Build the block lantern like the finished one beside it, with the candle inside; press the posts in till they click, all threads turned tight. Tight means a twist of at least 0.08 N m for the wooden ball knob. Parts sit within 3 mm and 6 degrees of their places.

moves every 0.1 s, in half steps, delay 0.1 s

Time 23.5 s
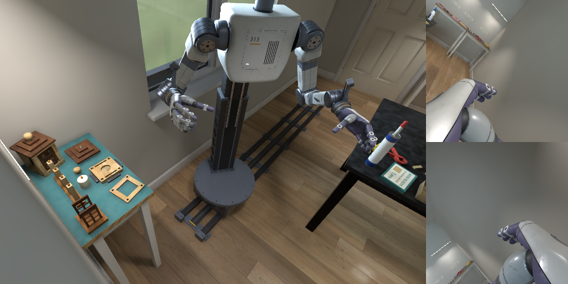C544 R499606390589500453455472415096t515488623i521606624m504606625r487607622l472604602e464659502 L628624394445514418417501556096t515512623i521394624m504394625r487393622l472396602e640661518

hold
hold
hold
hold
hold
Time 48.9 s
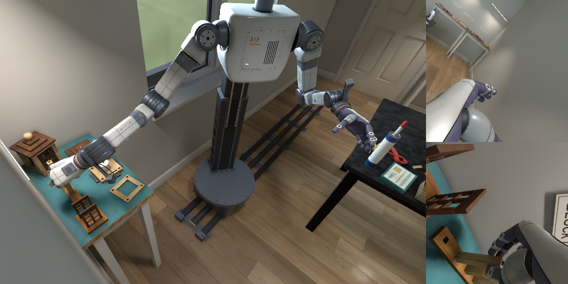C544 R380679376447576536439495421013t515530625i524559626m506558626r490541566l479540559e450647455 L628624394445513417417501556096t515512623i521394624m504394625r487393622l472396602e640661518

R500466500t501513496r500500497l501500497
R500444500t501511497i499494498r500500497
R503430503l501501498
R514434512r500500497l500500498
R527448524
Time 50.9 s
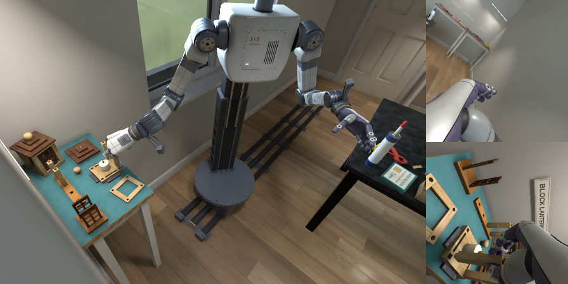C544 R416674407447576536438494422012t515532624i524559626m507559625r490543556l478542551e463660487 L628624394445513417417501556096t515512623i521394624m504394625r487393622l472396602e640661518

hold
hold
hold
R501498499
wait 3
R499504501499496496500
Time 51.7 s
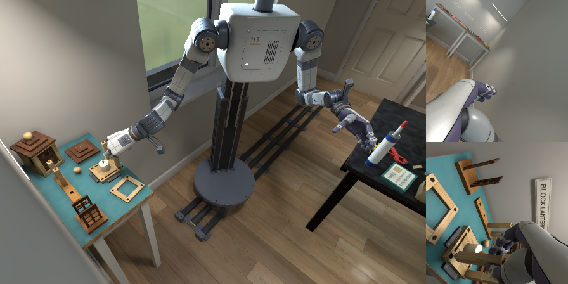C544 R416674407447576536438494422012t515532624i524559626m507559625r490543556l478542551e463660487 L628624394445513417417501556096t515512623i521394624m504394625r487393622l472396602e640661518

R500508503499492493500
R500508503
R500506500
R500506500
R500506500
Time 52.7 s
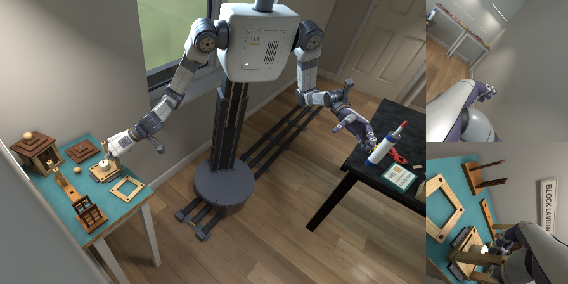C544 R416677407448578534441496419012t515532624i524559626m507559625r490543556l478542551e464660490 L628624394445513417417501556096t515512623i521394624m504394625r487393622l472396602e640661518

hold
hold
Rt501506499i500497499m499497499
Rt499500500i500499500m500499500
Rt500498500i500502500m500502500
Rt500496500i500505500m501504500
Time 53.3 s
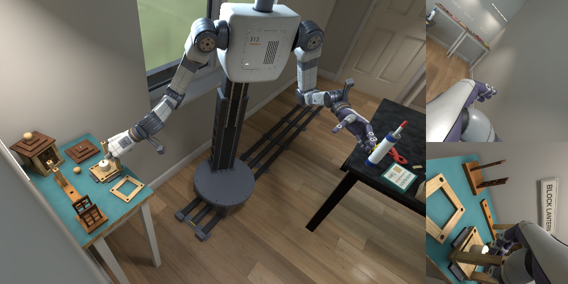C544 R416678407448578534441496419013t515531625i524559626m507559626r490543556l478542551e464661490 L628624394445513417417501556096t515512623i521394624m504394625r487393622l472396602e640661518

Rt501492500i500511500m500511500r500499502l500499501
Rt500493500i500509500m500510500r500498506l501497503
Rt500497500i500505500m499506500r500499504l500499504
Rr500499503l501499503
Rr500499505l501499506
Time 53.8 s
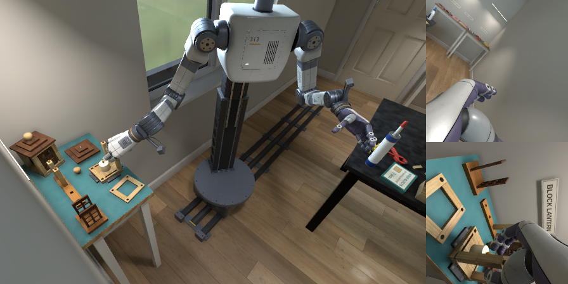C544 R416678407448578534441496419031t515524625i524570626m507570626r490541560l478540554e464661490 L628624394445513417417501556096t515512623i521394624m504394625r487393622l472396602e640661518

hold
R500490500r500500504
R500474500e486494496
R500458500
R500452500
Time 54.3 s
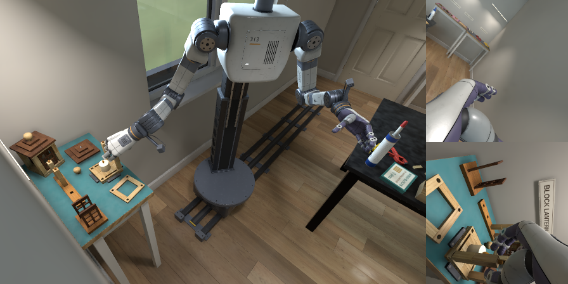C544 R416674407448578534441496419030t515524625i524570626m506570626r490540565l479539559e463660489 L628624394445513417417501556096t515512623i521394624m504394625r487393622l472396602e640661518

R499452499
R493456495
R479470489
R457488480
R434500468501502501500
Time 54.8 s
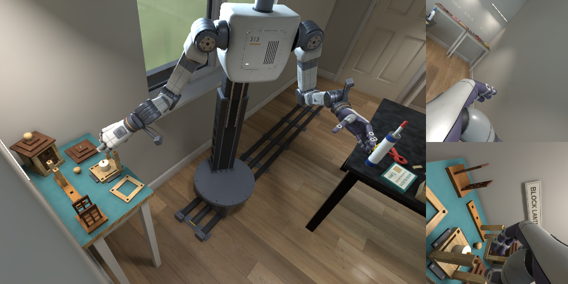C544 R413664406448578534441496419030t515524625i524570626m506570626r490540565l479539559e459658485 L628624394445513417417501556096t515512623i521394624m504394625r487393622l472396602e640661518

R416504458
R405504451500502503500
R398504450499502501500
R398504450499502501500e457464447
R399504451500502503500e457460447
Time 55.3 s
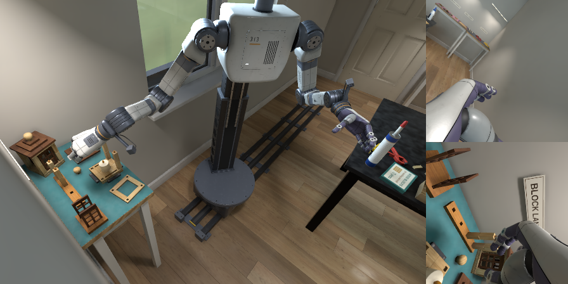C544 R391665395448577536439496421030t515524625i524570626m506570626r490540565l479539559e451653474 L628624394445513417417501556096t515512623i521394624m504394625r487393622l472396602e640661518

R406504453500502503500
R417506459
R438510470499502501500
R465516483499500501500
R485516492
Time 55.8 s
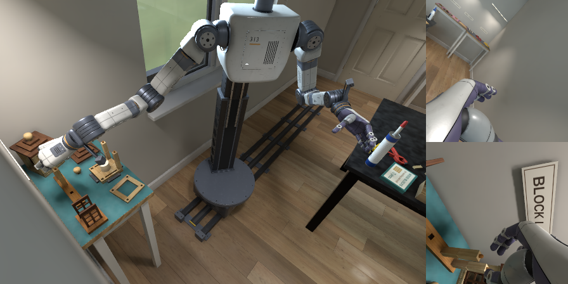C544 R371667385448577538437496422030t515524625i524570626m506570626r490540565l479539559e443644461 L628624394445513417417501556096t515512623i521394624m504394625r487393622l472396602e640661518

R494510497
hold
hold
hold
R501514499499498501500
R500530500500496503500
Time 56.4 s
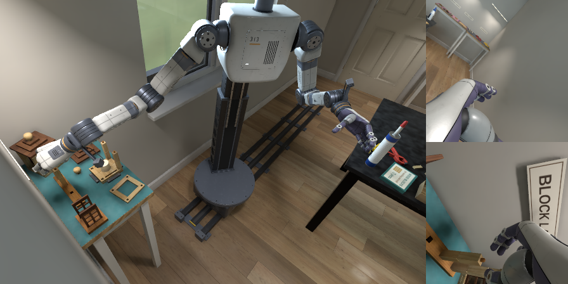C544 R370669384448577537438495422030t515524625i524570626m506570626r490540565l479539559e443644460 L628624394445513417417501556096t515512623i521394624m504394625r487393622l472396602e640661518

R501542501
R500544500
R501538499
R500526500
R500512500
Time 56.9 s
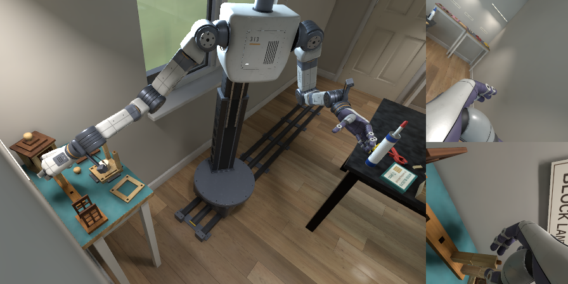C544 R370678384446576536439494421030t515524625i524570626m506570626r490540565l479539559e445646461 L628624394445513417417501556096t515512623i521394624m504394625r487393622l472396602e640661518

hold
hold
hold
Rt500506500i500494500m500494500
R499500501500502497500
Rt500506500i500494500m500494500
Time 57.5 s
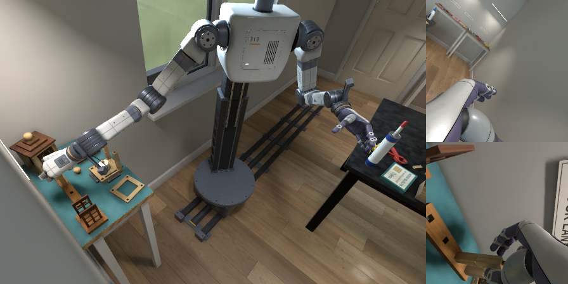C544 R370679384446576536439494421025t515527625i524567626m506567626r490540565l479539559e445646461 L628624394445513417417501556096t515512623i521394624m504394625r487393622l472396602e640661518

R499500501500500500500t500505500i500494500m500494500
Rt500505500i500494500m500494500
Rt500505500i500494500m500494500
Rt500502499i500498499m500498499
R500500500t500507498i499497499m500498498
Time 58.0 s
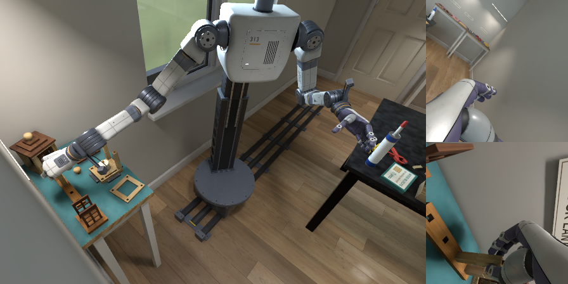C544 R370679384447576536439495421013t515531625i524559626m506559626r490540565l479539559e445646461 L628624394445513417417501556096t515512623i521394624m504394625r487393622l472396602e640661518

Rt501512496i499496498m500496497r500500497l500500498
R500496500t501514496i499495498m500495498l501500497
R500482500
R501468501i499494498m499494498r500500497l501501497
R504464504
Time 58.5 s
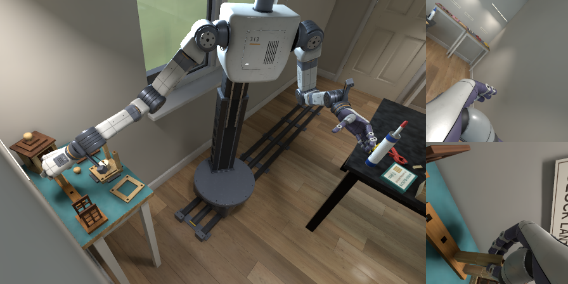C544 R370677384447576536439495421012t515533624i524560625m507560626r490540563l479539557e445646461 L628624394445513417417501556096t515512623i521394624m504394625r487393622l472396602e640661518

R511470512r500500497l500500498
R526480528r500500497l500500498
R543492547
R558496564
R566496573r499501498l500501498
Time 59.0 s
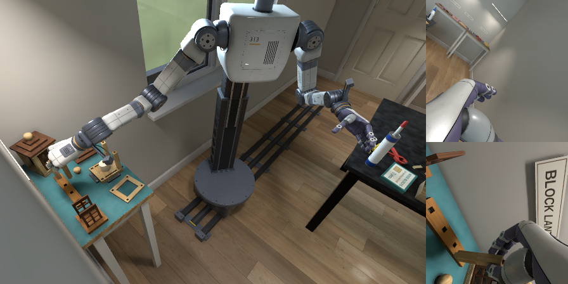C544 R376672391447577536439494421012t515533624i524560625m506560626r491540558l479540553e446648467 L628624394445513418417501556096t515512623i521394624m504394625r487393622l472396602e640661518

R560498567
R550502555
R531510534
R516516515r500502499l500501499
R507514505
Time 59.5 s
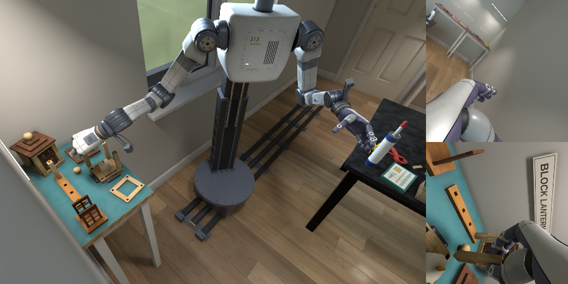C544 R388673405446577536439494421012t515533624i524560625m506560626r490541557l479541551e452654483 L628624394445513417417501556096t515512623i521394624m504394625r487393622l472396602e640661518

hold
R500502500
hold
hold
R500504500501502499500
R500508500503504500500
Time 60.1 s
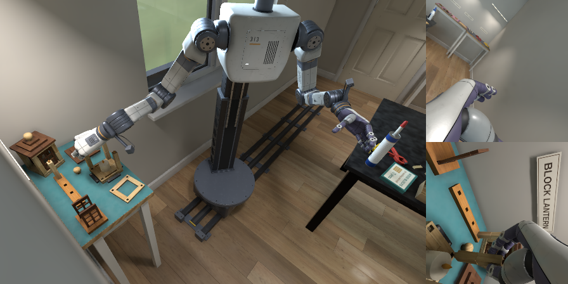C544 R389674405447576536439495421012t515533624i524560625m506560626r490543556l478541551e453655484 L628624394445513417417501556096t515512623i521394624m504394625r487393622l472396602e640661518

R500508500
R501506499
R500506500
R500506500
R500508500
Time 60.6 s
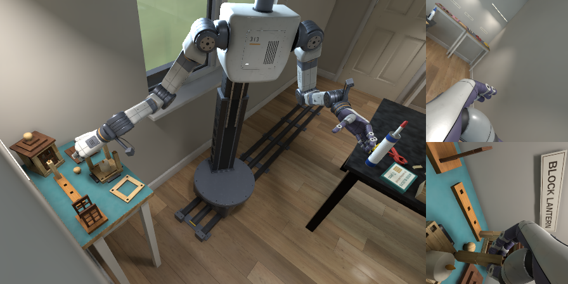C544 R389676405447576538438496422012t515533624i524560625m506560626r490543556l478541551e453655483 L628624394445513417417501556096t515512623i521394624m504394625r487393622l472396602e640661518

R500510500e496498504
R500510500
R499508501
R500504500
hold
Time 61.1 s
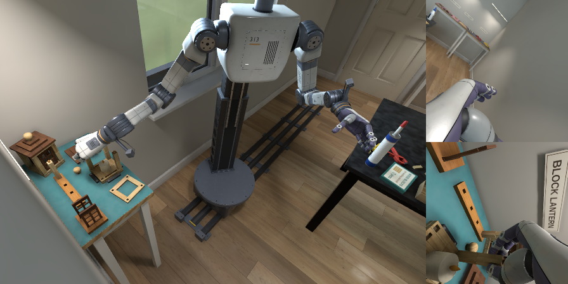C544 R389678405447576538438495422011t515533624i524559625m506560626r490543556l478541551e453655483 L628624394445513417417501556096t515512623i521394624m504394625r487393622l472396602e640661518

hold
hold
Rt501509497i499495498m500495498
Rt500503499i500498499m500498499
Rt500499500i500501500m500501500
Rt500497500i500504500m500504500
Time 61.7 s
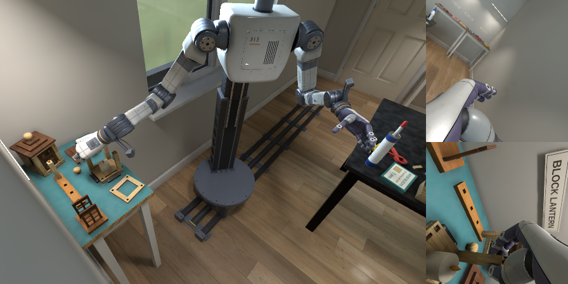C544 R389678405447576538438496422012t515532624i524559625m506559625r490543556l478541551e453655483 L628624394445513417417501556096t515512623i521394624m504394625r487393622l472396602e640661518

Rt500496500i500506500m500506500
Rt500491500i500509500m500509500r500500503l500500503
Rt500494500r500499504l500499503
Rt500497500i500504500m500504500r500498507l501498506
Rr500499504l500499503
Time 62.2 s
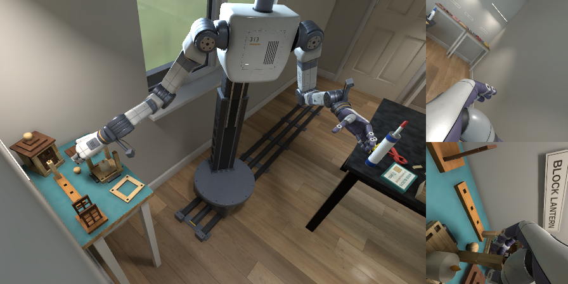C544 R389678405447576538438496422029t515524625i524569625m506569625r490542558l478541553e453655483 L628624394445513417417501556096t515512623i521394624m504394625r487393622l472396602e640661518

Rr500501503
R500496500r500500502l500500502
R500482500
R500464500r500500502
R500452500r500500502l500500502
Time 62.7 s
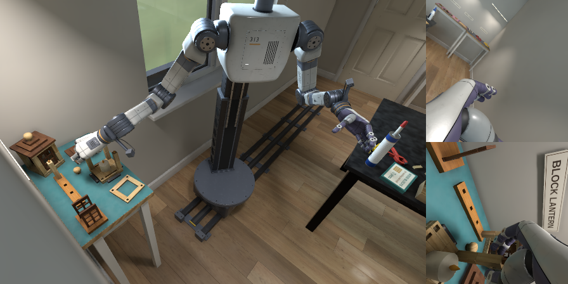C544 R389677405447576538438496422030t515524625i524570625m506570625r490541564l478540557e453655483 L628624394445513417417501556096t515512623i521394624m504394625r487393622l472396602e640661518

R500448500r500499501
R494454497r500499501l501500501
R486464494
R461482484
R436496474l500499500
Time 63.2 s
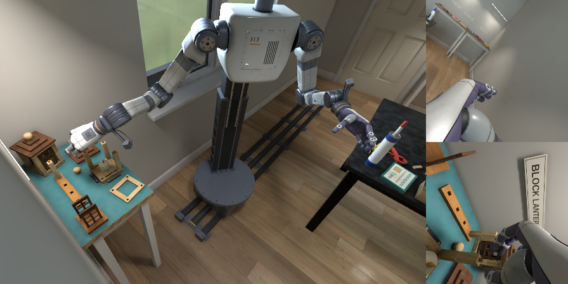C544 R388665404447576538438495422030t515524625i524570625m506570625r490540566l479540559e450653481 L628624394445513417417501556096t515512623i521394624m504394625r487393622l472396602e640661518

R415506463499498499500
R406508459
R407508460497496500500
R421508466
R450514478
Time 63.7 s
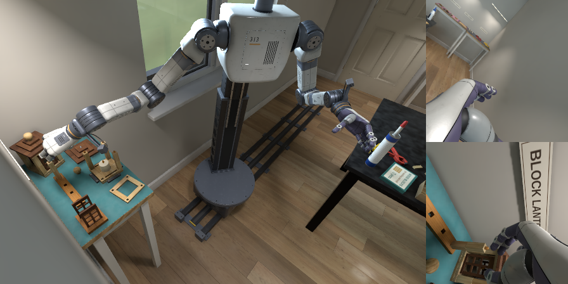C544 R368666396447577537438496421030t515524625i524570625m506570625r490540566l479539559e442646470 L628624394445513417417501556096t515512623i521394624m504394625r487393622l472396602e640661518

R475518487
R490516495
hold
hold
hold
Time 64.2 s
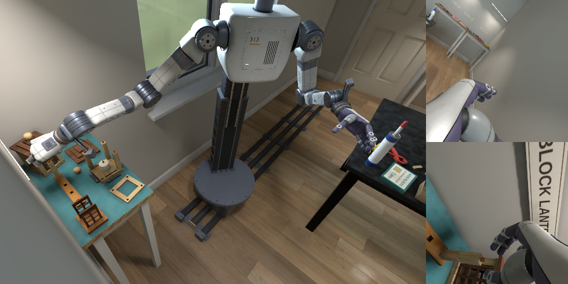C544 R361669392447577536439495421030t515524625i524570625m506570625r490540566l479539559e440643466 L628624394445513417417501556096t515512623i521394624m504394625r487393622l472396602e640661518

R501514499501498501500
R503530500500496503500
R503542500
R500542500
R499534499
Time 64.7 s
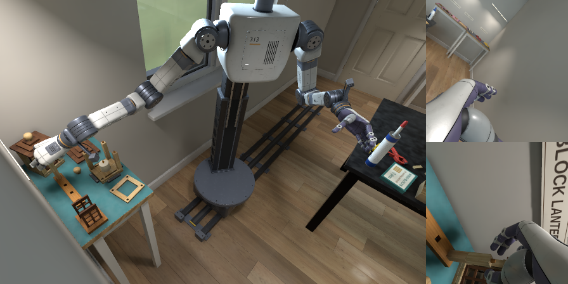C544 R361675392445576535441494420030t515524625i524570625m506570625r490540566l479539559e441644467 L628624394445513417417501556096t515512623i521394624m504394625r487393622l472396602e640661518

R500526500
R501514501
hold
R500500500
hold
hold
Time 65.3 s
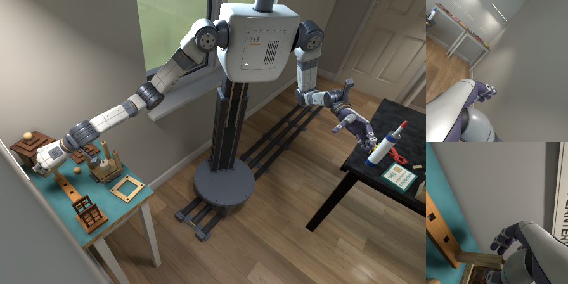C544 R361679392445576535441494420030t515524625i524570625m506570625r490540566l479539559e442645467 L628624394445513417417501556096t515512623i521394624m504394625r487393622l472396602e640661518

Rt500506500i500496500m500495500
hold
Rt500506500i500496500m500495500
Rt500505500i500496500m500495500
Rt500504500i500496500m500495500
Rt500505500i500496500m500495500
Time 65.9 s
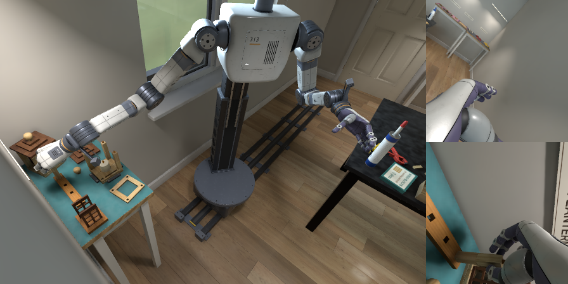C544 R361679392445576535441494420017t515532625i524564625m506563626r490540566l479539559e442645467 L628624394445513417417501556096t515512623i521394624m504394625r487393622l472396602e640661518

Rt500503500i500495500m500494500
Rt500500499i500495500m500500499
Rt501505498i499499499m500498498
Rt501511497i499499499m500497498r500500498l500501499
Rt502515496i499498499m500494498r500500497l501500497
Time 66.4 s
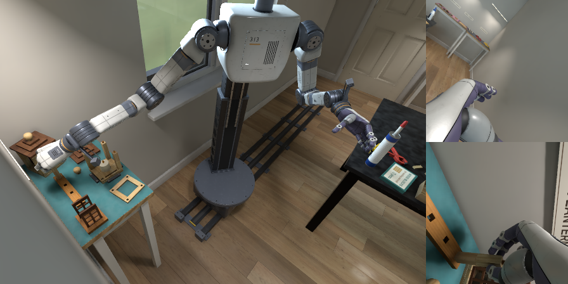C544 R361679392445576535441494420013t515532624i524561625m506560625r490540566l479539559e442645467 L628624394445513417417501556096t515512623i521394624m504394625r487393622l472396602e640661518

Ri499495499l501501497
R500492500i499494498m500493497r500500497
R500476500t501511497r500500497l501500498
R501456499t500511497l500500498
R506442500r500500497l500500498e483486508
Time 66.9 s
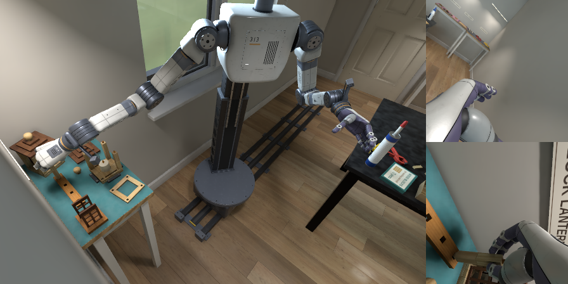C544 R361676392445576535441494420012t515534624i524561625m507560625r490540561l479540556e442645467 L628624394445513417417501556096t515512623i521394624m504394625r487393622l472396602e640661518

R517442501e488490511
R537458499500498500500t501512496m499494498r500501497l500501498
R564482499
R588494499
R602498499501500499500r499501498l500501498
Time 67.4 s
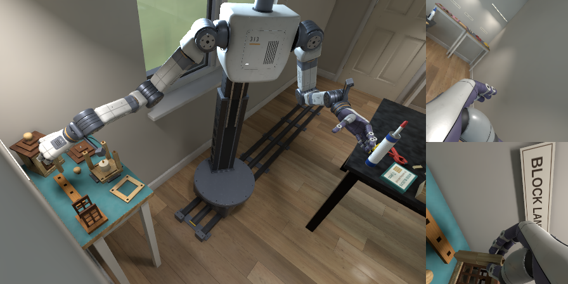C544 R370666392445576534442494419012t515534624i524561625m506560625r490541558l479541553e441645470 L628624394445513417417501555096t515512623i521394624m504394625r487393622l472396602e640661518

R609500498
R609502498
R603502498r500502499
R588508499
R562518497
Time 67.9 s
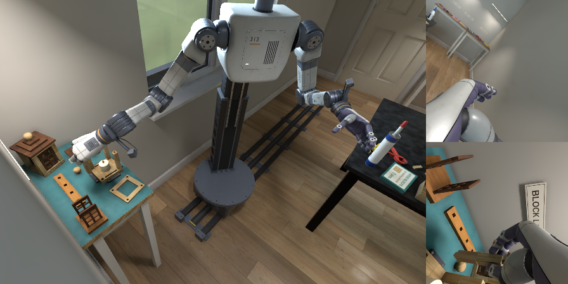C544 R396666392445576534442494419012t515534624i524561625m506560625r490543556l478542551e451653473 L628624394445513417417501555096t515512623i521394624m504394625r487393622l472396602e640661518

R537532499
R518538499500498500500
R508534500
hold
hold
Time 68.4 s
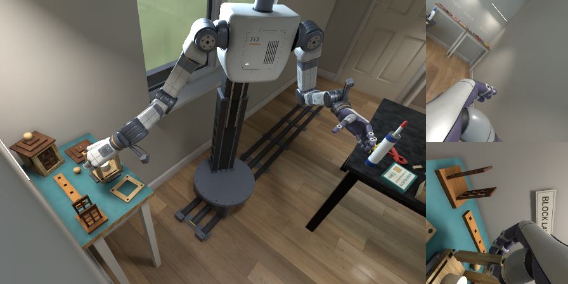C544 R404674392445576534442494419012t515534624i524561625m506560625r490543556l478542551e456657475 L628624394445513417417501556096t515512623i521394624m504394625r487393622l472396602e640661518

hold
R499504501501498499500
R499508501503494497500
R500510503
Rt500512497
R500506500
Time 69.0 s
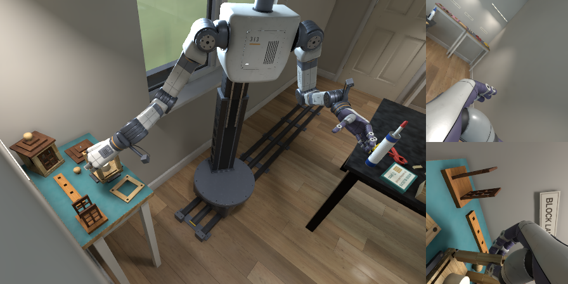C544 R404675393445576533444496417012t515534624i524561625m506560625r490543556l478542551e456657476 L628624394445513417417501556096t515512623i521394624m504394625r487393622l472396602e640661518

R500506500
R500508500
R500508500e496498504
R500508500
R500508500
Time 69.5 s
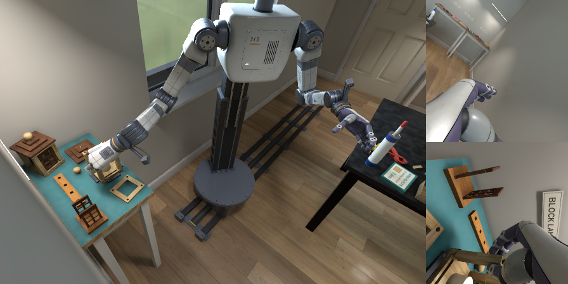C544 R404677393445576533444496417012t515534625i524561625m506560625r490543556l478542551e456657476 L628624394445513417417501556096t515512623i521394624m504394625r487393622l472396602e640661518

hold
hold
Rt500509497i500497499m500495498
Rt500503499i500499499m500498499
Rt500499500i500501500m500501500
Rt500497500i500503500m500503500
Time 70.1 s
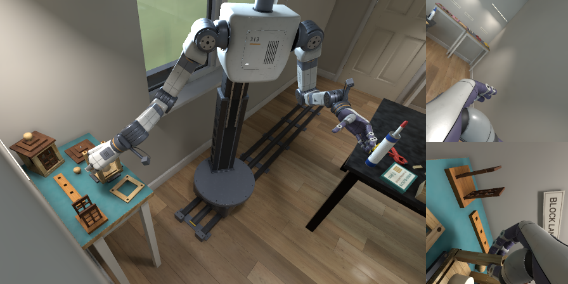C544 R404677393445576533444496417013t514533625i524561625m506560625r490543556l478542551e456657477 L628624394445513417417501556096t515512623i521394624m504394625r487393622l472396602e640661518

Rt500495500i500505500m500505500
Rt501491500i500508501m500508500r500498504l500500503
Rt501494500i500504501m500506500l500499503
Rm500503500r500498507l501498506
Rr500500504l500499504
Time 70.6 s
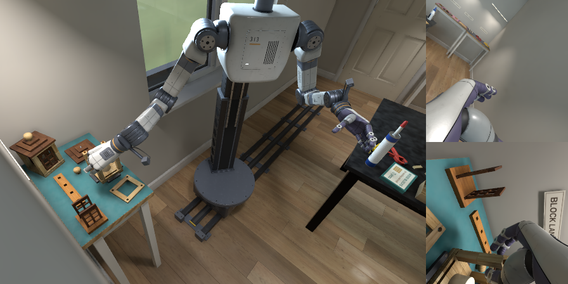C544 R404678393445576533444496417029t515525625i524569626m506569626r490541559l478541554e456657477 L628624394445513417417501556096t515512623i521394624m504394625r487393622l472396602e640661518

Rt500501500r500500504l500500503
R500496500r500500502l500500502
R500482500r500500502
R500466500r500500502
R499454499l501500501
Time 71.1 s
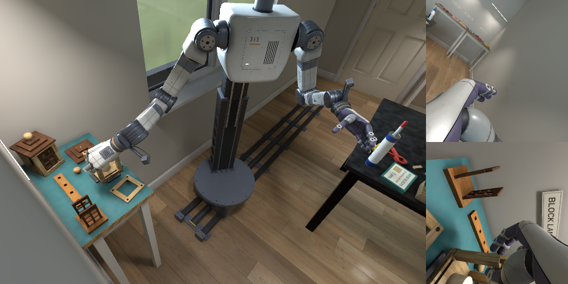C544 R404675393445576533444496417028t515526625i524568626m506569626r490541564l478540558e456656477 L628624394445513417417501556096t515512623i521394624m504394625r487393622l472396602e640661518

R500450500r500499501
R499452501497500497500r500499501
R497460503493500493500l500499501
R496474504485498484500
R496486504480498475500
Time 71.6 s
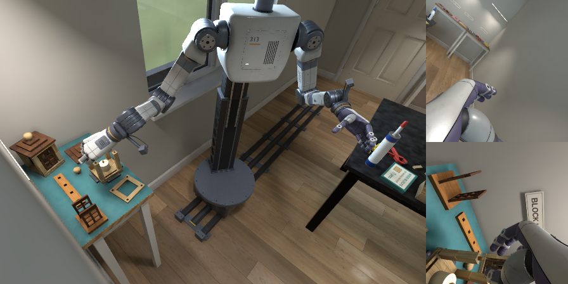C544 R404665393447579531445495417028t515526625i524568626m506569626r490540566l479539559e453655475 L628624394445513417417501556096t515512623i521394624m504394625r487393622l472396602e640661518

R494494505476498471500
R494496505475496469500
R494496505473496470500
R494496505474498472500
R494496505476498473500
